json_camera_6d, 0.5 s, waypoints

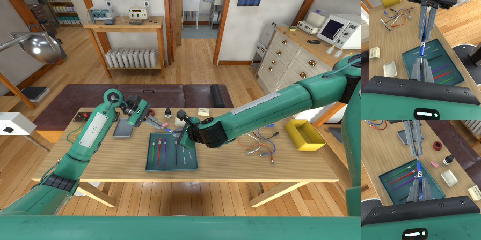R -15 55 593, -54 8 84, 40 -85 34, 8. L -97 24 615, 77 52 37, -42 85 -33, 6. Camera 659, 0 -66 -75
{"right": {"position": [-0.015, 0.055, 0.593], "rotation": [-0.741, -0.518, -0.427, 0.400, -0.851, 0.339], "gripper": 0.008}, "left": {"position": [-0.097, 0.024, 0.615], "rotation": [0.485, -0.097, -0.869, -0.418, 0.847, -0.328], "gripper": 0.006}}

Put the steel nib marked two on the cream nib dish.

{"right": {"position": [-0.019, 0.061, 0.600], "rotation": [-0.721, -0.569, -0.397, 0.465, -0.821, 0.332], "gripper": 0.000}, "left": {"position": [-0.098, 0.002, 0.653], "rotation": [0.546, -0.195, -0.815, -0.295, 0.866, -0.405], "gripper": 0.000}}
